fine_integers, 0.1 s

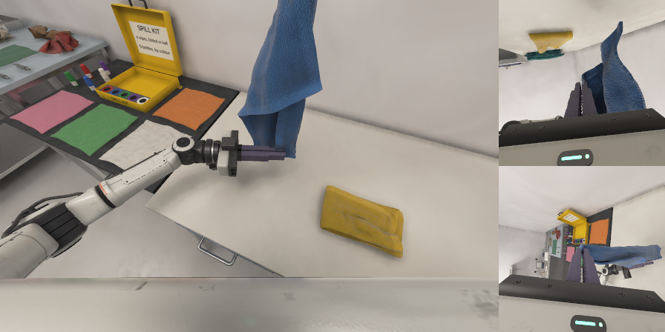R 479 -84 1377, 64 56 -53, -28 -48 -83, 5. L 458 -86 966, -2 -100 -3, 100 -2 0, 3. Base. Head 0 54. Camera 143 0 1350, 58 0 -81, 0 -100 0
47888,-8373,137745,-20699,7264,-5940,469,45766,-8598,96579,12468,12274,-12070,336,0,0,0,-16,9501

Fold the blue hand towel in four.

48083,-8171,137739,-20596,7371,-5947,0,45681,-8599,96581,13028,11484,-11465,0,-27,0,-4,13,9496
